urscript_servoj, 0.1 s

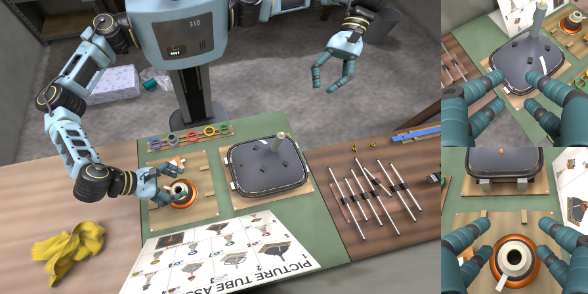R joints 76 44 -70 72 -62 75 -154, 575 -143 137, 3 72 -70, 100 -6 -2, 51, tips 19 -34 131, 19 34 131, -19 34 131, -19 -34 131. L joints 87 94 -61 112 -62 71 -110, 462 330 290, 52 -49 -70, -67 -74 2, 22, tips 19 19 131, 19 -19 131, -19 -19 131, -19 19 131. Torso joints 564. Base. Camera 769 -53 723, -42 11 -90, 27 96 -2
servoj([1.3351, 0.7696, -1.2221, 1.2603, -1.0744, 1.3148, -2.6832]) # right
rq_move(137) # right
set_thumb([0.019, -0.034, 0.131]) # right
set_index([0.019, 0.034, 0.131]) # right
set_middle([-0.019, 0.034, 0.131]) # right
set_ring([-0.019, -0.034, 0.131]) # right
servoj([1.5224, 1.6367, -1.0632, 1.9623, -1.0904, 1.2418, -1.9122]) # left
rq_move(205) # left
set_thumb([0.019, 0.019, 0.131]) # left
set_index([0.019, -0.019, 0.131]) # left
set_middle([-0.019, -0.019, 0.131]) # left
set_ring([-0.019, 0.019, 0.131]) # left
set_torso([0.564])
set_base([0.000, 0.000, 0.0000])

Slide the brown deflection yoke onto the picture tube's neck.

servoj([1.3324, 0.7760, -1.2241, 1.2680, -1.0819, 1.3169, -2.7013]) # right
servoj([1.5138, 1.6349, -1.0695, 1.9648, -1.0971, 1.2374, -1.9494]) # left
rq_move(206) # left
set_base([0.000, 0.000, -0.0001])
